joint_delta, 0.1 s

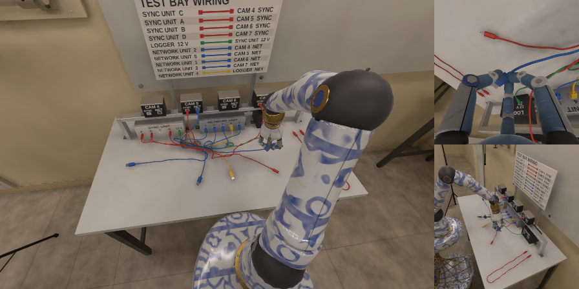R joints 35 23 23 112 -29 42 -25, 482 -162 922, 9 -20 -98, 85 52 -3, 9, tips 0 -16 147, 8 8 144, -6 9 144. Torso joints 505. Base. Head -8 50. Camera 16 140 1525, 64 -9 -77, -14 -99 0

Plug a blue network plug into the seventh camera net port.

R545471510484523527414491t500517492i487489491m512488491 B500500500
